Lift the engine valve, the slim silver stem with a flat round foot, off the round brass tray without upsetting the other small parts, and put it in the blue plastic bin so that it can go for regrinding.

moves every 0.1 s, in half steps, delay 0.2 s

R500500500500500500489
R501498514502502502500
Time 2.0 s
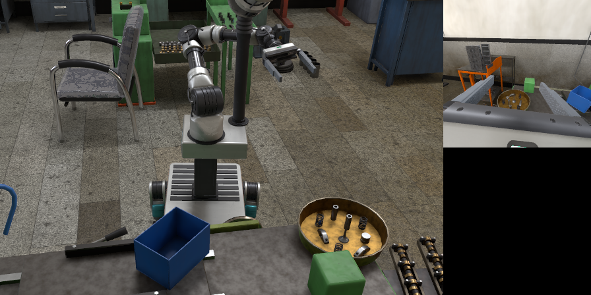C533 R580687666536517408407512465128e477693768

R501498535505504503486
R503494563509504504500
R504492587511504506489
R500488610513504505500e488490492
R496486628514502507489e489494494
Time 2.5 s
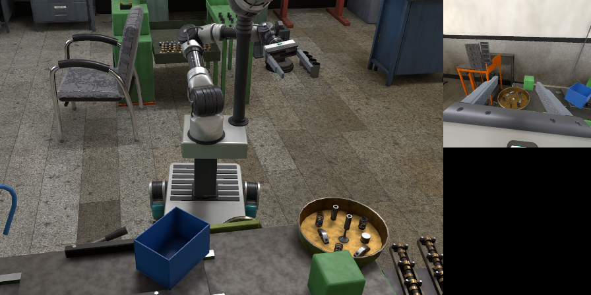C533 R581686673534521408406512468097e476692767

R485486636516500507500e482492491
R471484637518498507489e473488487
R458484633520494506500e465482481
R449484631522492506489e461482477
R438484627522488506500e456480474
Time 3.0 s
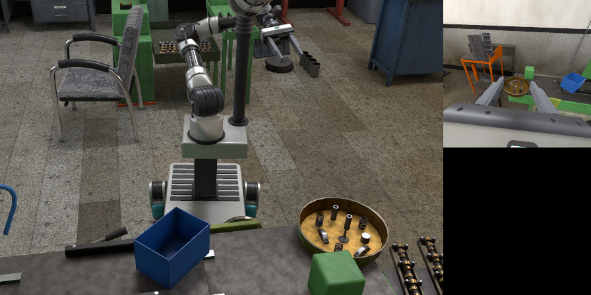C533 R577683700533532411405511469073e472690765

R432486624524486505489e454482473
R420486617524484505500
R410488606524484505489
R396490589524482505500
R383490567523480503500e415492444
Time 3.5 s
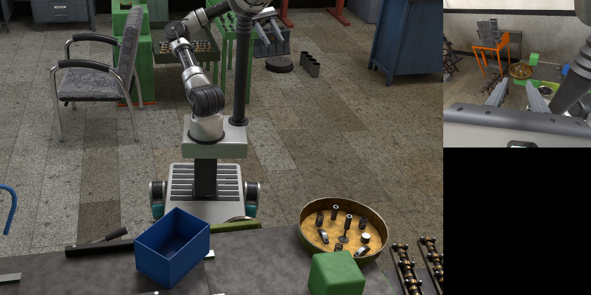C533 R561679730540549423409513461040e460686758

R373492536523478503500e402498430
R367492509523478503500e395502417
R368496484524478505500e394506403
R370498465523478503500e397512395
R377502448523480503500e403518387
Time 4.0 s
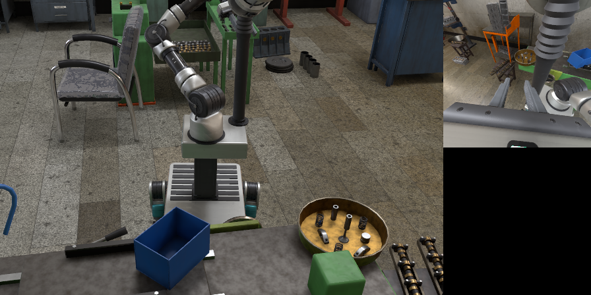C533 R537678738550561438415518450040e443685746

R382504434521480504500e409512366
R393508418521484504500e419510353
R405510405521486502500
R421514394523492501500
R435516385521496502500
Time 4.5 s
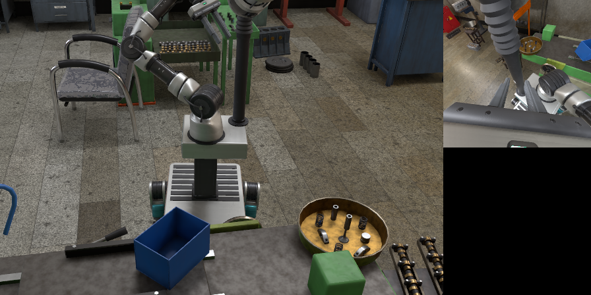C533 R511678725557571458424526441040e422688719

R458520376521500504500
R485524368519504504500e476532421
R516530370519510502500e488518439
R542536375516516501500e494510458
R561540381515520501500e500494471
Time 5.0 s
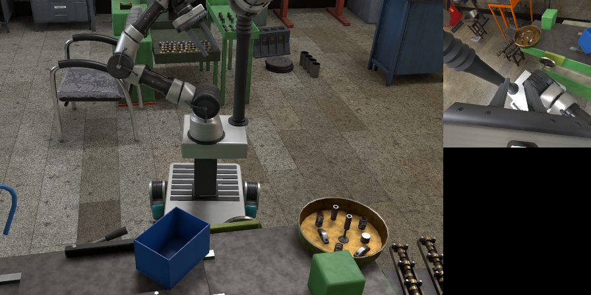C533 R501682699556578473425535444040e412695694

R575542387512522500500
R582546393510526500500
R585550397508528498500
R585554397506530499500e523452530
R583556397502530500500e528442539
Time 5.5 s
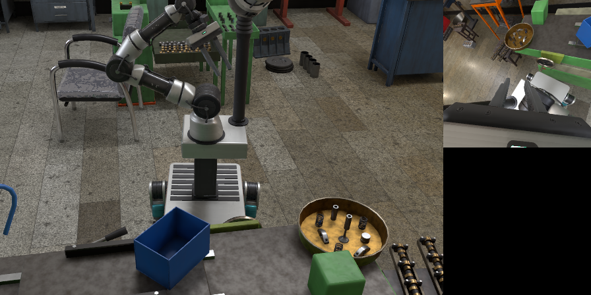C533 R515692675552582474417539460040e412693687

R583556395500530500500e541428539
R583556395496530503500
R585556397493530506500
R588554400489528508500
R590554402488526511500
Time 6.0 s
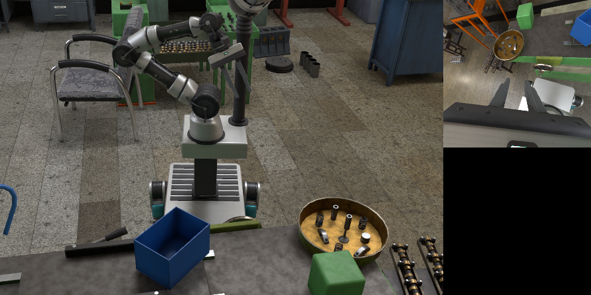C533 R535705650542583464409538481040e423674693

R588554402486522513500
R586558401485518515500
R579562398485514515500
R569562400486510513500
R559558408490504512500
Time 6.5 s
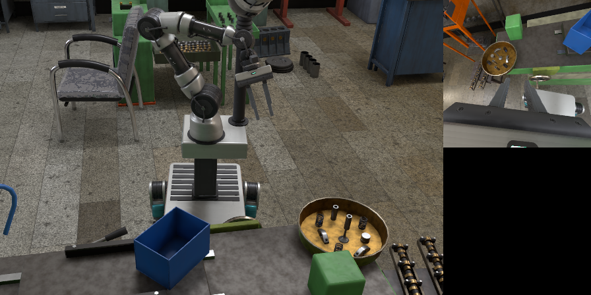C533 R552716632528584453404527492040e446652695

R545548423492500510500
R534536438
R522524459496498503500
hold
R504502491498500500500
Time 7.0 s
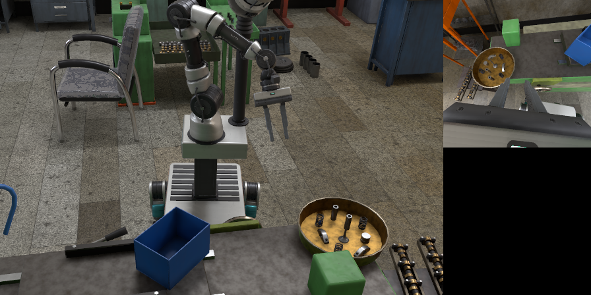C533 R563727615519583447402519494040e474639690

hold
hold
R504502497
R514512487500496502500
R529524474501490504500
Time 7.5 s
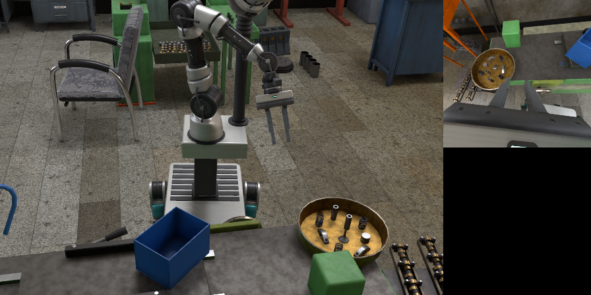C533 R564728613519582447402518493040e477638689

R550540455503484505500
R568552443504482507500
R583558436504478509500
R595562436502476510500
R599562437502474510500
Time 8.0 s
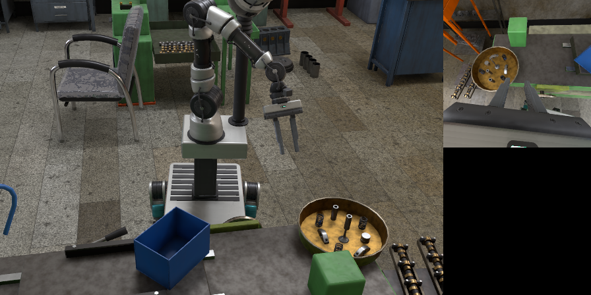C533 R573735605520584450402515485040e489636685

R604562438502474510500
R604564440504476509500
R607566443504474509500
R605570446504474509500
R604572448504474509500
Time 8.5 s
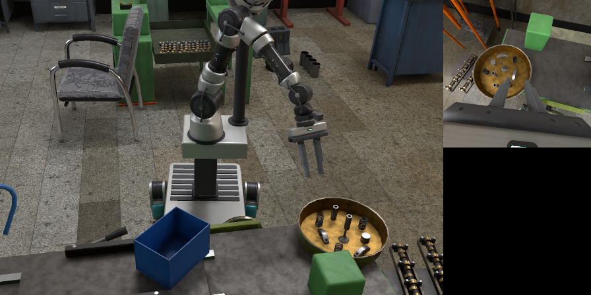C533 R597750590522588457406506466040e526642671

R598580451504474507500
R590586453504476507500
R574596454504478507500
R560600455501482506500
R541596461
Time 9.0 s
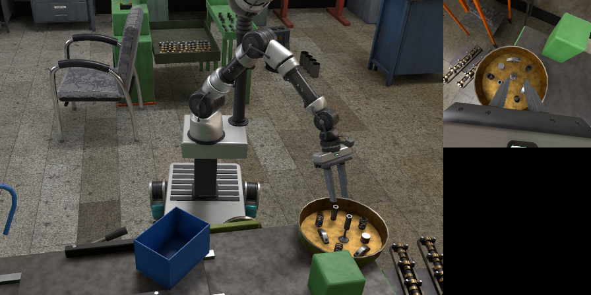C533 R616766580522590463413501451040e542653657

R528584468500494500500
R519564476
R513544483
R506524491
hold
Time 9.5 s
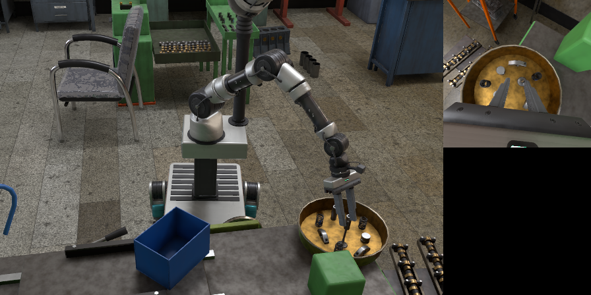C533 R624784573522591466417500445040e552668645

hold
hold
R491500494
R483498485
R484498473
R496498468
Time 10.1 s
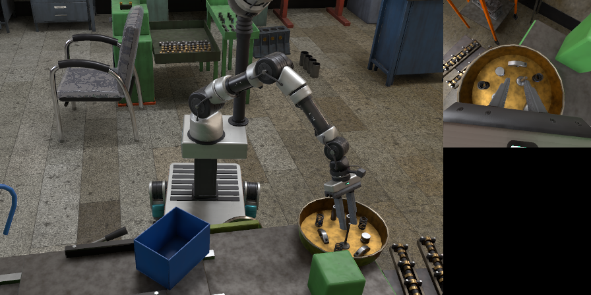C533 R624786572523591465417500445040e553670643

R506500468
R510500478
R505498487
hold
hold
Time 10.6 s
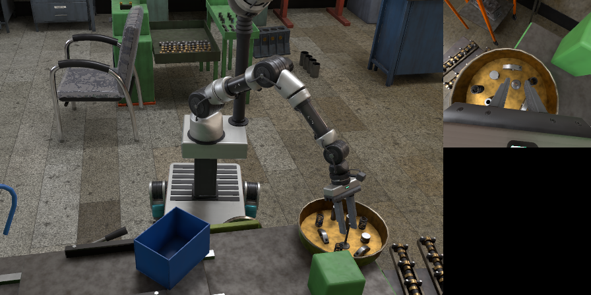C533 R623786566523591466417500445040e552672639

hold
R500500500500500500460
hold
hold
hold
hold
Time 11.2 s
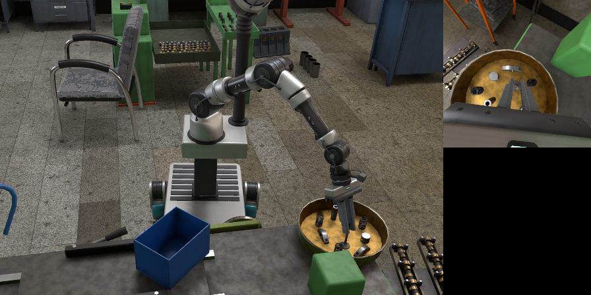C533 R623786565523591465417500445006e552673639

hold
R500488500
R500466500
R500434500
R498406500
R491388498e468454525
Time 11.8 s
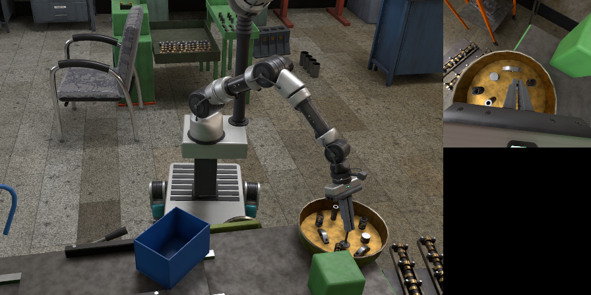C533 R623783565523591465417500445005e552672639

R479384496
R463398491
R449422488
R449454488
R466478495
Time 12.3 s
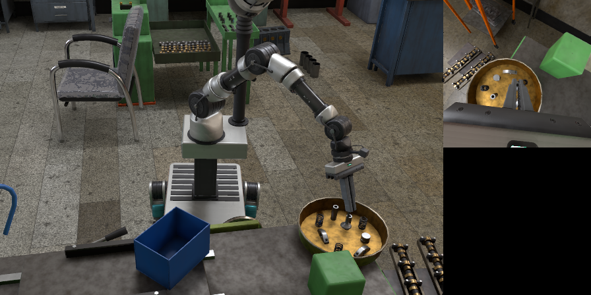C533 R619760565523591465417500445005e544662644

hold
R498500500
hold
hold
R485494497500504500500
R468484492500508500500
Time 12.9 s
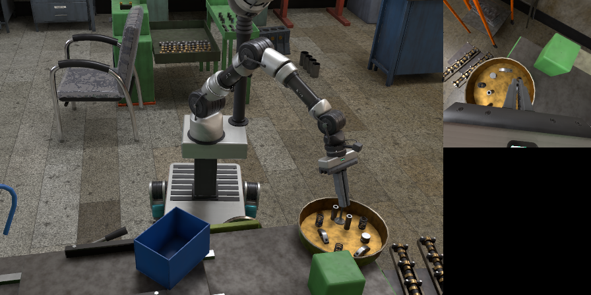C533 R613756563523591466417500445005e539658645

R444474487500516500500
R425466483500520500500
R404462479502526502500
R389458476502528502500
R379458476502530502500
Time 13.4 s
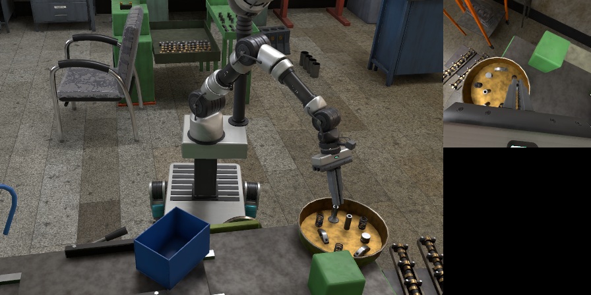C533 R605752562520591464413500451005e535655647

R374460475502530502500e458470525
R374464475502532502500
R374466475502532502500
R374472475502532502500
R372472473500532500500
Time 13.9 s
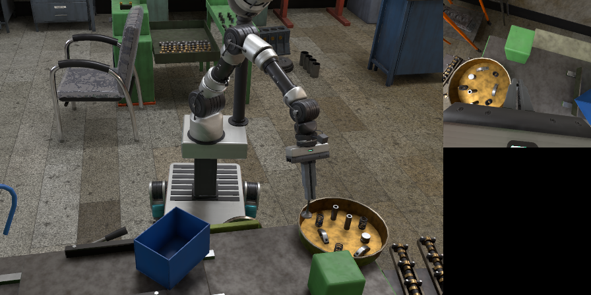C533 R580743556512592462404500471005e525648652

R372476473500532500500
R372476473500532500500
R370478474500532502500
R370482474500530502500
R370484474498530502500
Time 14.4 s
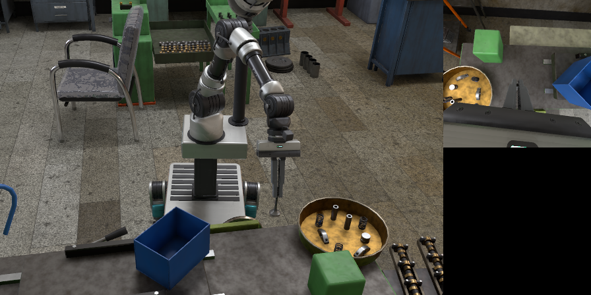C533 R552738550502592461400501496005e517644654

R370486474498532500500e484496499
R370488474498532500500
R372490473500532500500
R370494474500530502500
R370496474498532502500
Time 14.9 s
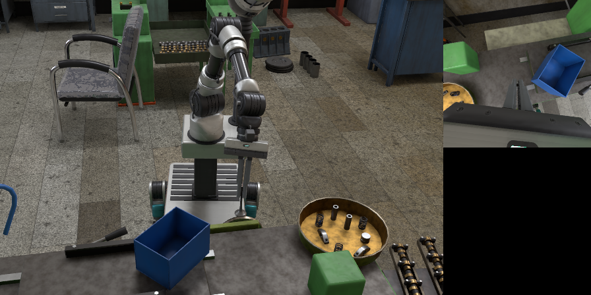C533 R523734544493592461402500519005e511643655

R370500476498532502500
R372500475498532500500
R381504477498528500500
R396506481498524500500
R417504484498520502500e495512475
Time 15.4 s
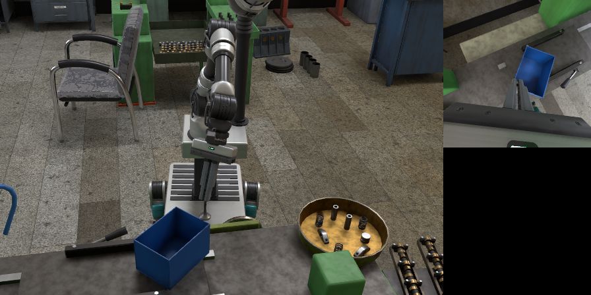C533 R495733539483592464409500542005e508644649

R438504488498514502500e500512480
R465502491498508500500
R485502497
hold
hold
